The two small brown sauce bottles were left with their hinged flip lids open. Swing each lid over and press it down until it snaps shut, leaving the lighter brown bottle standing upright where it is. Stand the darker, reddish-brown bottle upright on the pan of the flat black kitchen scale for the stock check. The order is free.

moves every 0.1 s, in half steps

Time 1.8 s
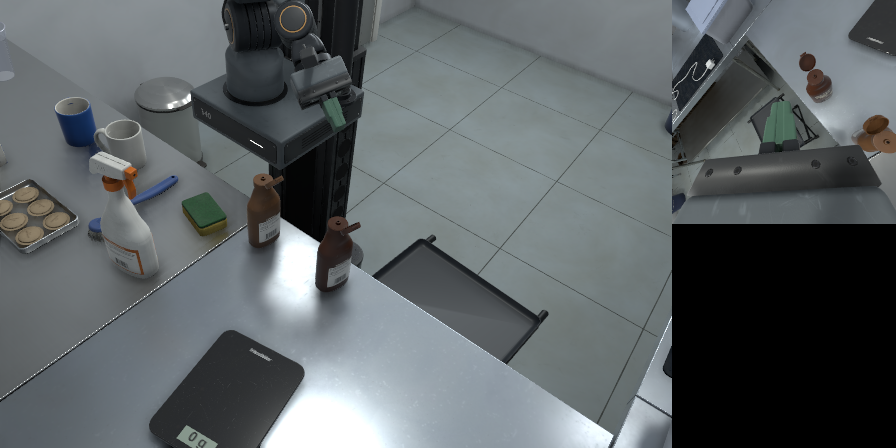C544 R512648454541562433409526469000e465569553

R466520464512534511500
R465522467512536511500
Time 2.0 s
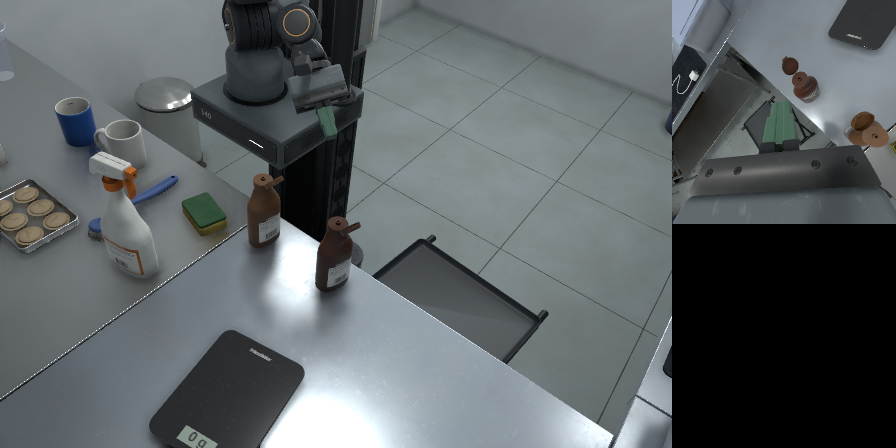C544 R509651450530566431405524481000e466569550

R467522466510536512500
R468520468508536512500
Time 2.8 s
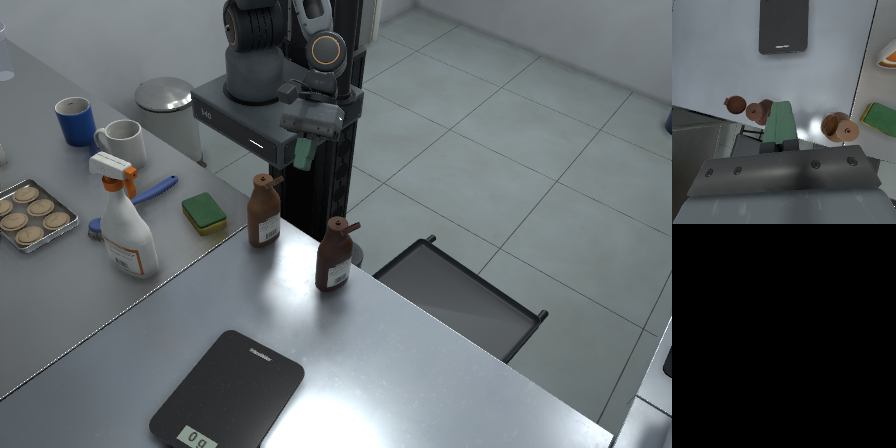C544 R497659439483574434405506531000e475572533

R484516488500524513500
R490508495500516508500
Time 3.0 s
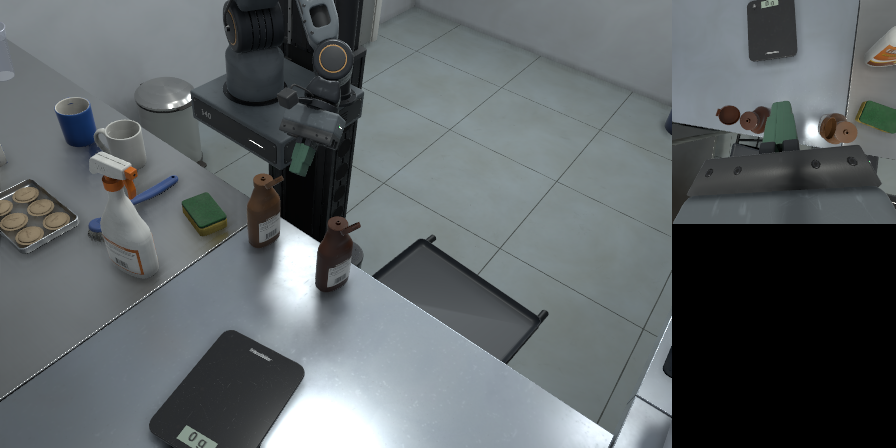C544 R495661438472572437409500541000e477573530

hold
hold
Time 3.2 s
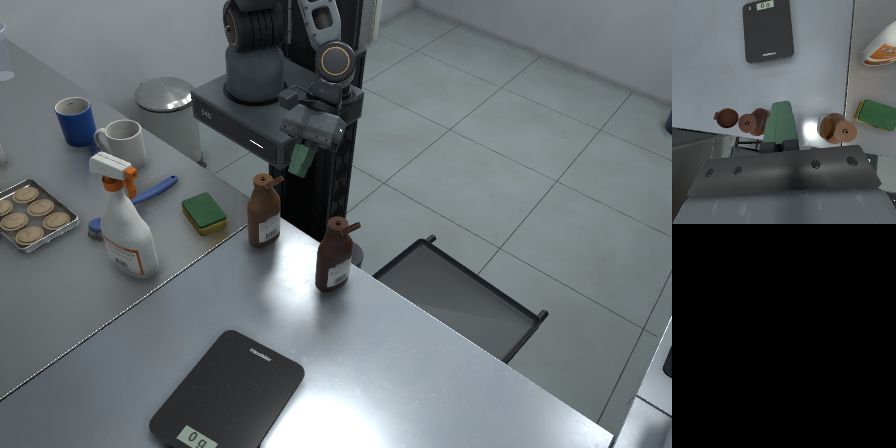C544 R495661438471572437409500542000e478573529

R498506501
R494536502
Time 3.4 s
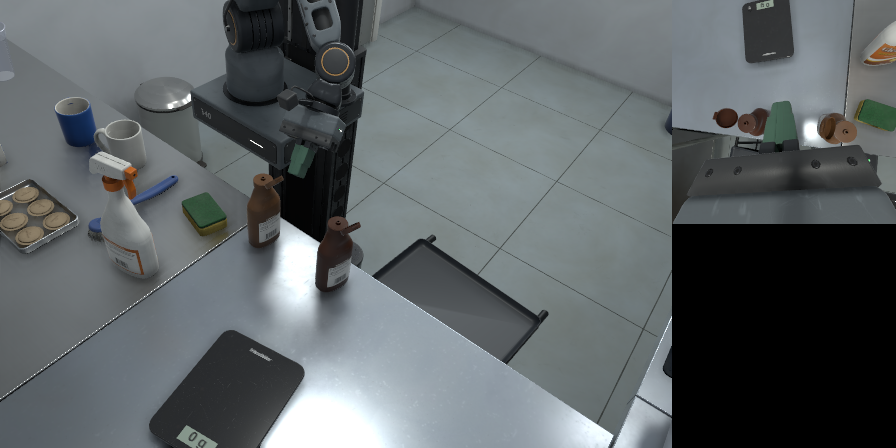C544 R495662438471572437409500542000e478573529

R489568505
R488578510
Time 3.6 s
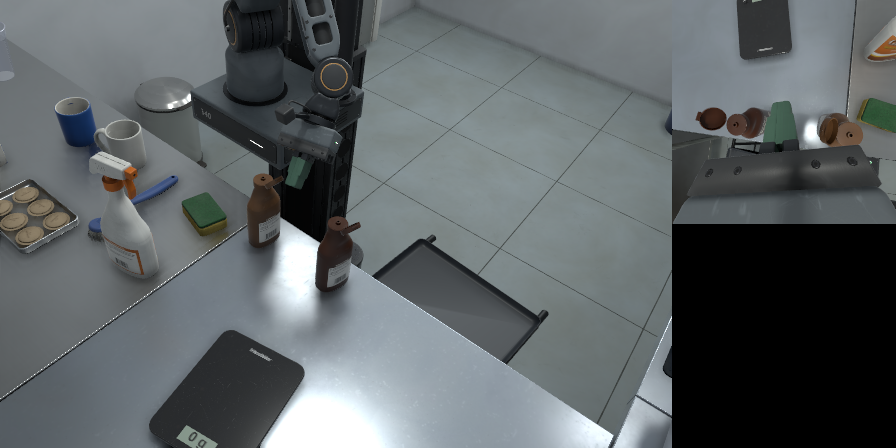C544 R493671439471572437409500542000e479575525

R487570512
R486552515
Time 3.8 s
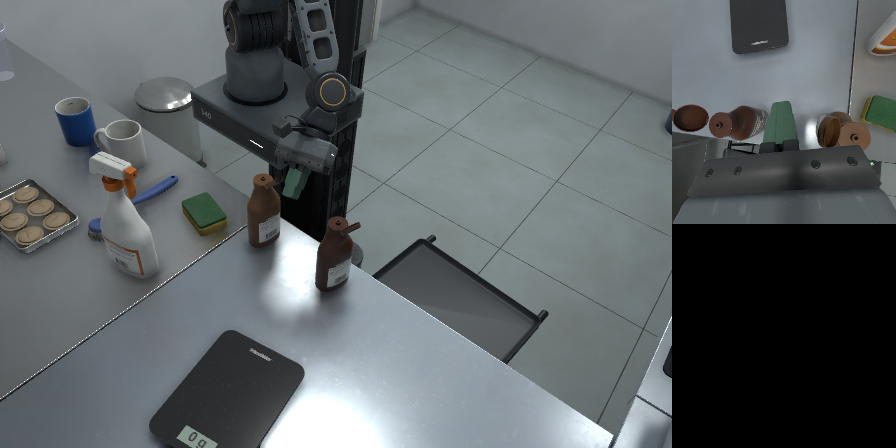C544 R492678440471572437409500542000e481577522

R484532517
R481504520
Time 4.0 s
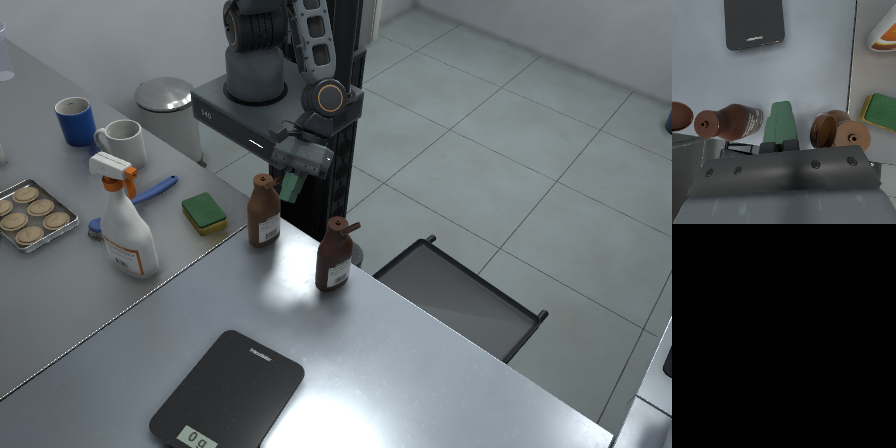C544 R490680442471572437409500542000e481577521

R479478521
R478466519
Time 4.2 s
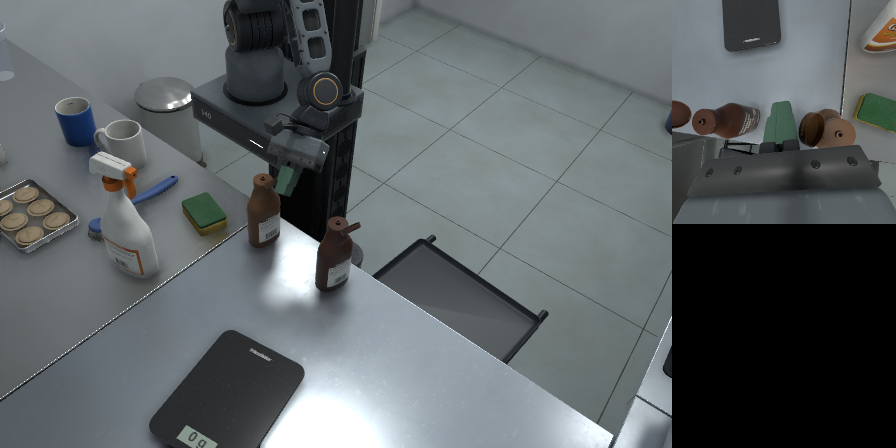C544 R489678443471572437409500542000e479576523

R481466520
R482472518
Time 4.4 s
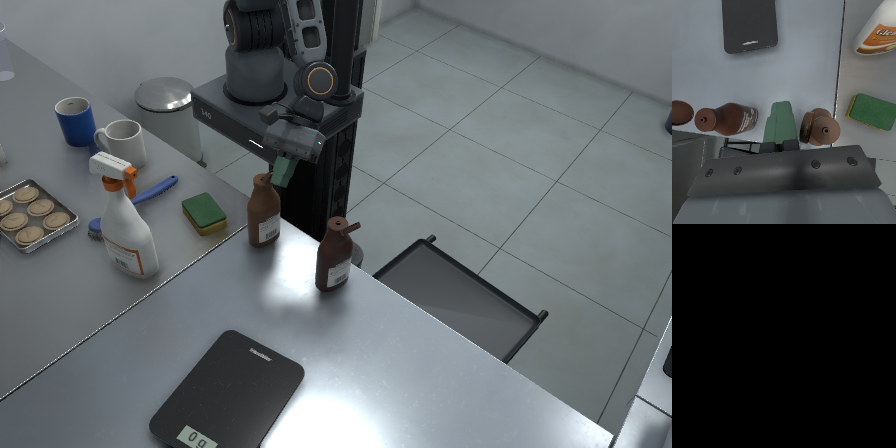C544 R486674446471572437409500542000e477574527

R482478518
R480484518
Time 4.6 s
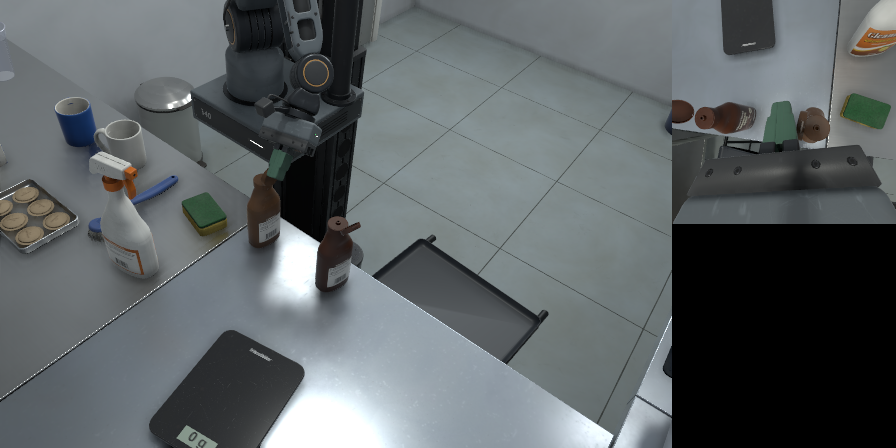C544 R484671448471572437409500542000e475572531

R479488521
R477494521
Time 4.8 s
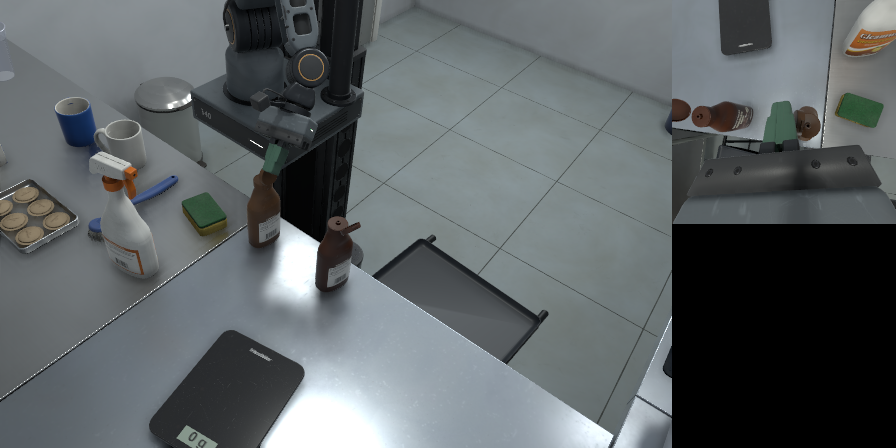C544 R482670450471572437409500542000e473571533

R477504521
R480512518
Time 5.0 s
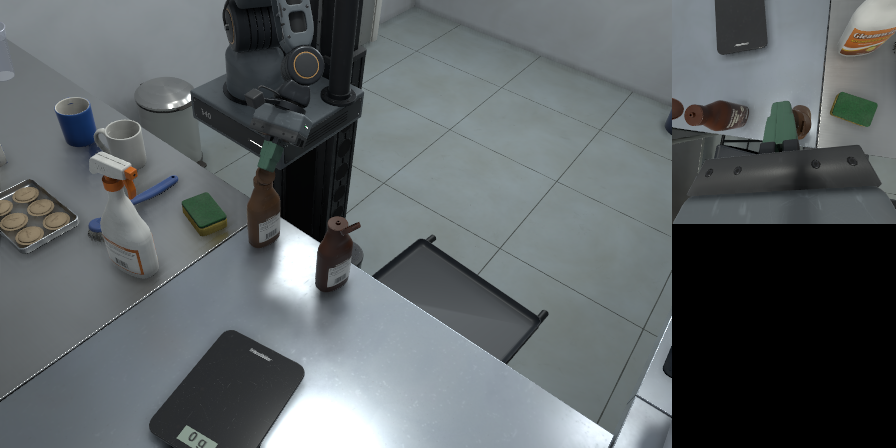C544 R480671452471572437409500542000e472571535

R486516515
R490518509
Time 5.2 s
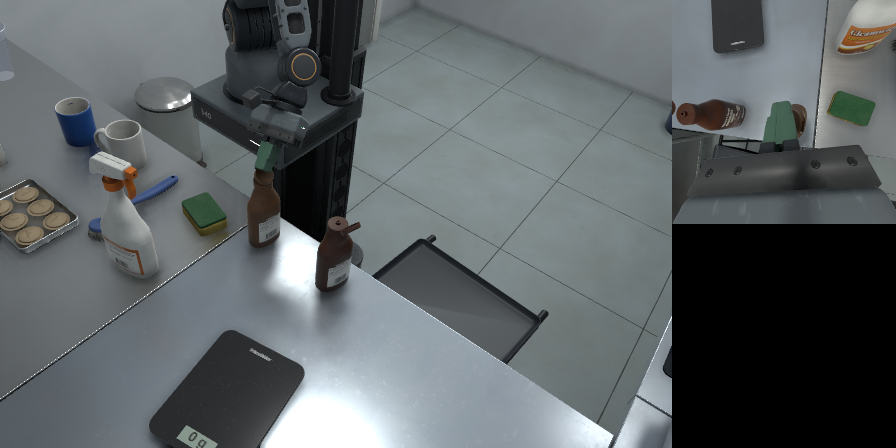C544 R478673454471572437409500542000e472571535

R493520506
R496518501
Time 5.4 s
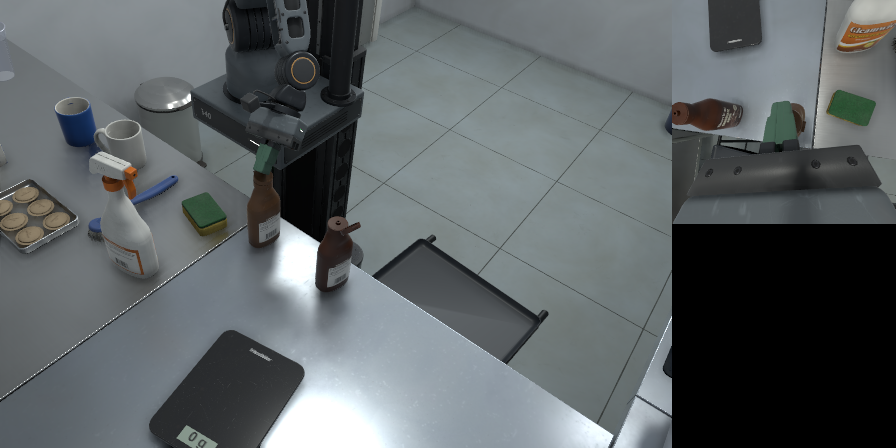C544 R478675454471572437409500542000e472571534

R500514500
R500508500
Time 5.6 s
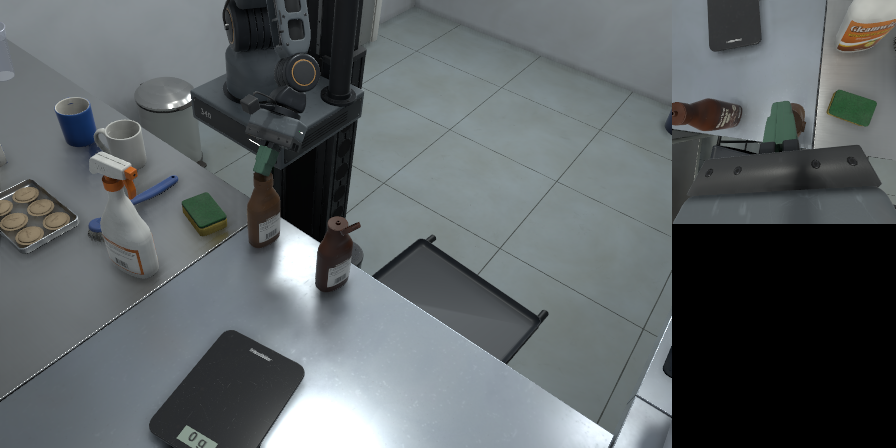C544 R478675454471572437409500542000e473571533

R500508500500500500500
hold
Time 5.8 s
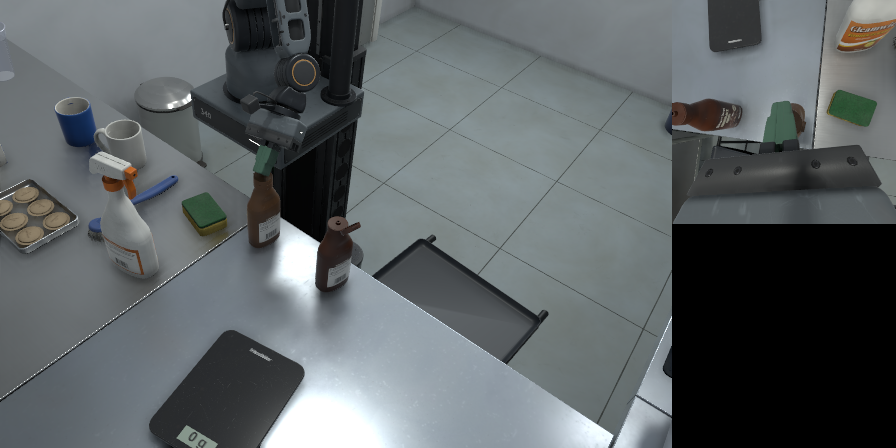C544 R478675454471572437409500542000e473571533

hold
R511488488499508502500
